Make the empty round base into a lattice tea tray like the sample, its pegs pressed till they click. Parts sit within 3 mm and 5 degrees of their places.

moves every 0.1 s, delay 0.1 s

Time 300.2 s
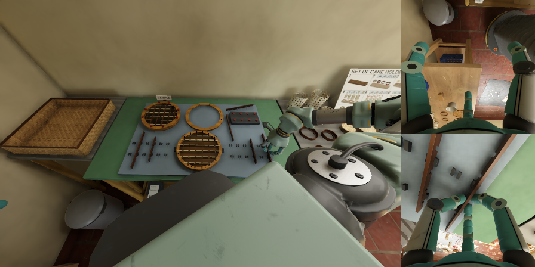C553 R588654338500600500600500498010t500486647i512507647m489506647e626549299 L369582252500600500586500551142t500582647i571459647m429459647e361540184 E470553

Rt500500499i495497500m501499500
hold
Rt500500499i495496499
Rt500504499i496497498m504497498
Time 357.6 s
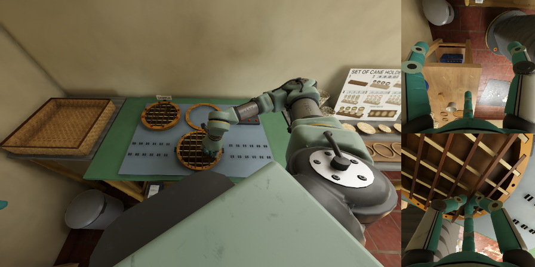C553 R510648332493600503600507500001t500490647i506505645m495505646e581570342 L369582252500600500586500551142t500582647i571459647m429459647e361540184 E470553

R501504499
R501504499
R501503499
hold
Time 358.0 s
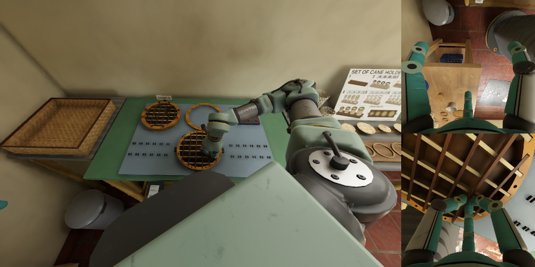C553 R510650332493600503600507500001t500490647i506505645m495505646e581571342 L369582252500600500586500551142t500582647i571459647m429459647e361540184 E470553

hold
hold
Rt500512494i489492492m512492492
Rt500504498i496497498m504497498
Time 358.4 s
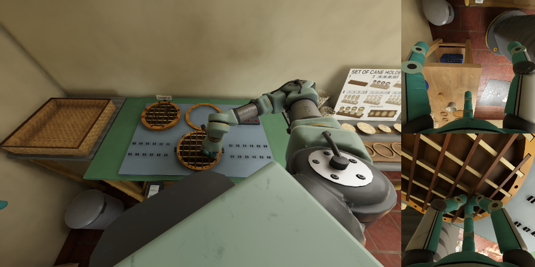C553 R510651332493600503600507500001t500489647i506505645m495505646e580571342 L369582252500600500586500551142t500582647i571459647m429459647e361540184 E470553

Rt500499500i501500500m499500500
Rt500498500i502501500m498501500
Rt500497500i502502500m497502500
Ri503502500m497502500
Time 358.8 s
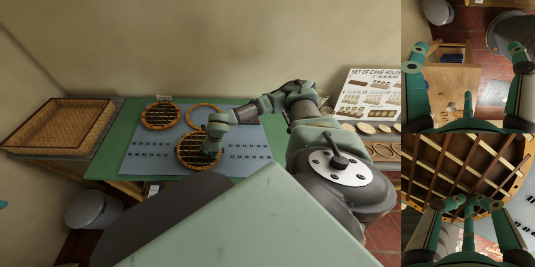C553 R510650332493600503600507500005t500487648i507506646m494506646e580571342 L369582252500600500586500551142t500582647i571459647m429459647e361540184 E470553

Rt500498499m496502500
Rt500499499
R501498500t500498500i504502501m493503501
R501496500t500499500i506502501m491503502
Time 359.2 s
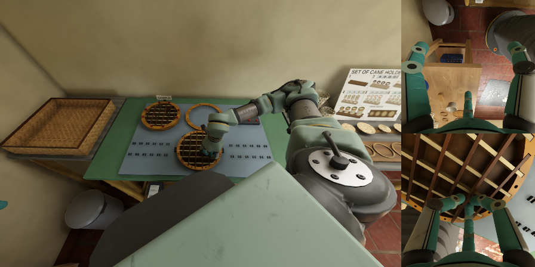C553 R510650332493600503600507500008t500484647i508507645m493507645e580571342 L369582252500600500586500551142t500582647i571459647m429459647e361540184 E470553

R501492500i507502502m490503503
R501488500i509502503m490502503
R502485503500502500500t500496500i510503502m488504502
R506485517499508499500t500488500i512506500m485507500
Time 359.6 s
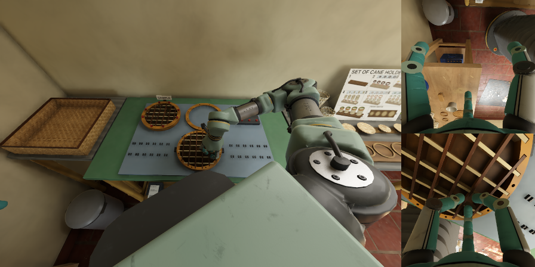C553 R510648332493600503600507500019t500484647i515509647m484509647e581570342 L369582252500600500586500551142t500582647i571459647m429459647e361540184 E470553

R510486533499516499500t500488500i509505500m492505500
R516490554498525498500i505504500
R521494568497531498500m501501500
R524497578497535498500e503491500
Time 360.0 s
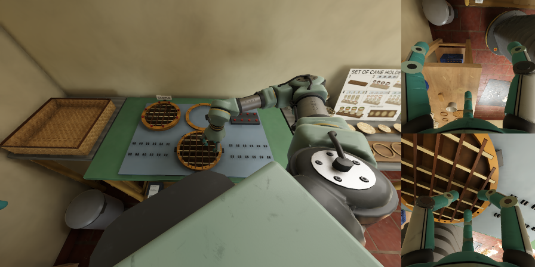C553 R513644344495600502598505481042t500471647i525514647m474514647e584567342 L369582252500600500586500551142t500582647i571459647m429459647e361540184 E470553

R524498580498537498500
R523498577499536497500
R521499570499533497500
R516502553500525498500
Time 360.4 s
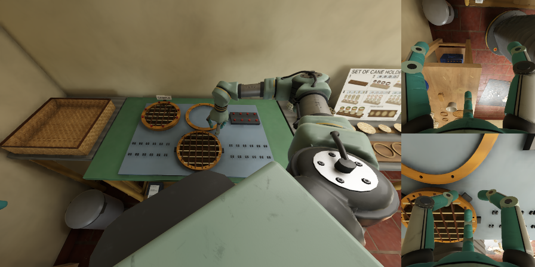C553 R521644370498600500582501442042t500471647i525515647m475515647e584564341 L369582252500600500586500551142t500582647i571459647m429459647e361540184 E470553

R511507535500516499500
R507511517500508499500
R503511507
R501507501501501500500
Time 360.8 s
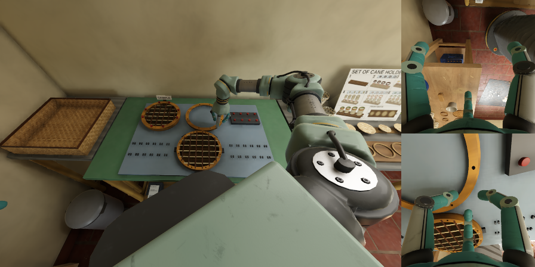C553 R525647382500600499569500428042t500471647i525515647m475515647e580565343 L369582251500600500586500551142t500582647i571459647m429459647e361540183 E470553

hold
hold
R501499499
hold
hold
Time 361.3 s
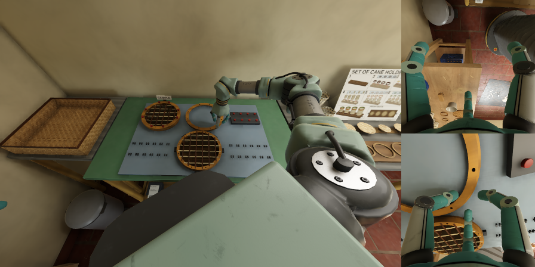C553 R525648382500600500569500428042t500471647i525515647m475515647e580566343 L369582252500600500586500551142t500582647i571459647m429459647e361540183 E470553

R501501499
R500505499
R500511499
R500516500t500501499i499499499m501499499
R500515499t500505499i494496498m506496498
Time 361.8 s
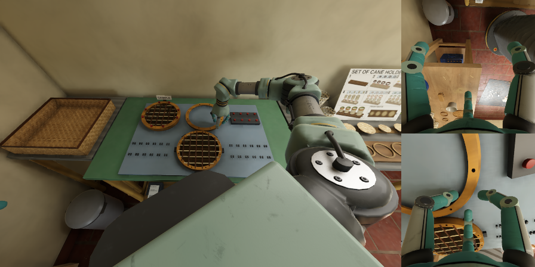C553 R525651382500600500569500428042t500471647i525515647m475515647e579568343 L369582252500600500586500551142t500582647i571459647m429459647e361540184 E470553

R500511499t500501500i499499500m500499500
R501505499t500503499i495497499m504497499
Rt500499501i502501501m499501501
R501500499
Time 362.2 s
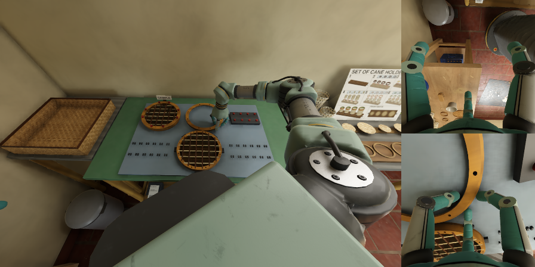C553 R525654382500600500569500428035t500474646i522512646m477513646e578570343 L369582252500600500586500551142t500582647i571459647m429459647e361540183 E470553

Rt500502501i498499501m502499501
Rt500510500i496498500m504498500
Rt500506500
Rt500506500i495497500m505497500
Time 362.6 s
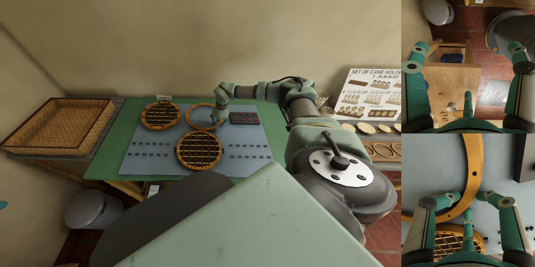C553 R525654382500600500569500428032t500477647i521512647m479512647e578570343 L369582252500600500586500551142t500582647i571459647m429459647e361540184 E470553

Rt500502499i499499499m501499499
Rt500509496i490493495m510493495
Rt500517491i480488488m519488488
Rt500522489i476485485m524485485
R501498499t500522488i482485488m517485488
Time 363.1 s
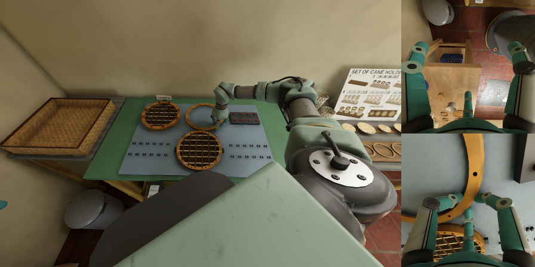C553 R525655382500600500569500428021t500480647i514511645m486511644e578570343 L369582252500600500586500551142t500582647i571459647m429459647e361540184 E470553

R501494499t500523488i493485494m507485494
R501489499t500522488i495485494m505485494
R500477498i496484494m505484494
R500468496i497483494m504484494
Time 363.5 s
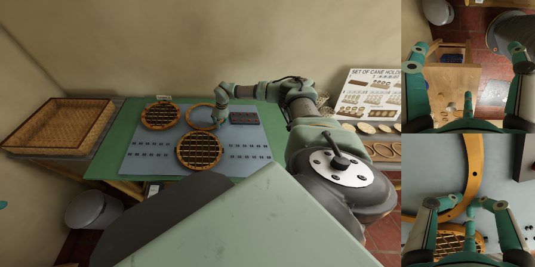C553 R525654382500600500569500428013t500480647i506510642m494510642e579569343 L369582252500600500586500551142t500582647i571459647m429459647e361540183 E470553

R499468488m503483495
R498476476i498483495m501483495
R496487462i499484495m500483495
R494494450i501484496m499484496
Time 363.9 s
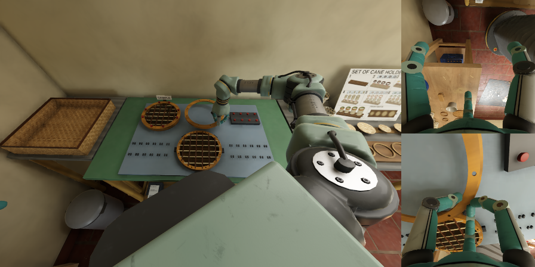C553 R525644379500600500569500428013t500480647i506509642m494509642e582565343 L369582251500600500586500551142t500582647i571459647m429459647e361540183 E470553

R493497443
R493498440501500501500i503484497m497484497
R493499439t500522488i504484497m496484497
R493499438
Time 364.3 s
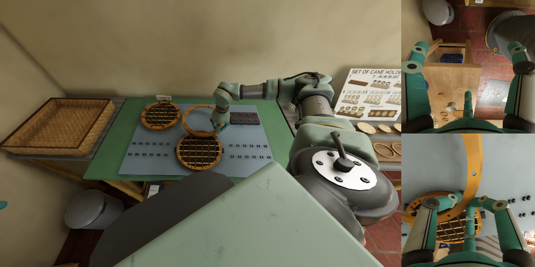C553 R522643362500600501569501428013t500479647i507509642m493509642e587565340 L369582252500600500586500551142t500582647i571459647m429459647e361540183 E470553

R493499438t500520490i490490492m509490492
R493499439
R493499439t500522489i489489491m510489491
R493500440500500501500
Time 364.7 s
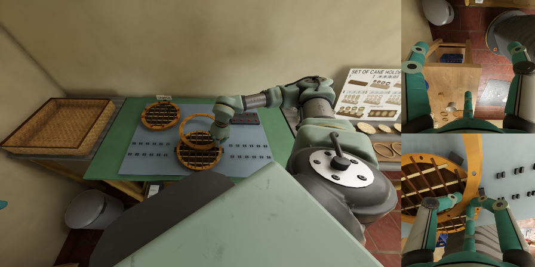C553 R520643341499600502569502428013t500479647i506509642m494509642e588567339 L369582252500600500586500551142t500582647i571459647m429459647e361540184 E470553

R494501447e487511505
R496504456
R498507471
R499508483
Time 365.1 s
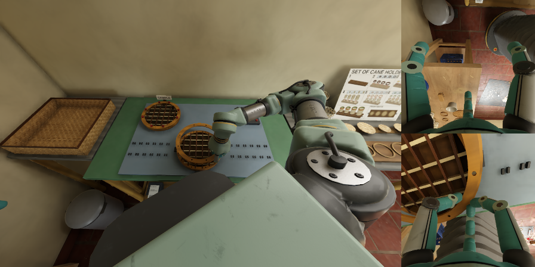C553 R517644323499600502569502428013t500480647i506510642m494510642e585571340 L369582252500600500586500551142t500582647i571459647m429459647e361540184 E470553

R500506493
hold
Ri491487491m509487492
hold
